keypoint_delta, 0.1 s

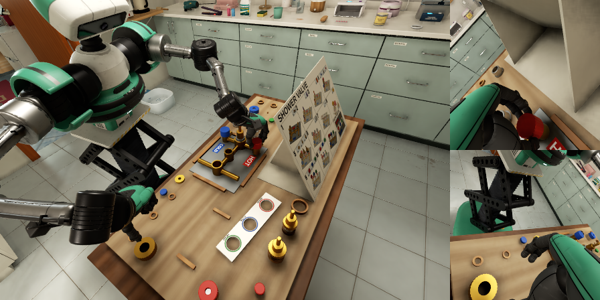R -244 462 257, 0 100 -1, -16 1 99, 66, tips 15 6 124, 24 87 126, 6 87 125, -10 40 66, -22 39 59. L 69 530 587, 0 100 0, -77 0 -64, 33, tips 15 -22 125, 23 -71 125, 6 -69 126, -10 -40 66, -21 -39 60. Base. Camera 604, -6 69 72, 100 8 0

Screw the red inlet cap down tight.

R500500500t500500500i500500500m500500500r500500500l500500500 L500499499510501513491501488t500495498i500502500m500502500r500500499l500500500 B500500500
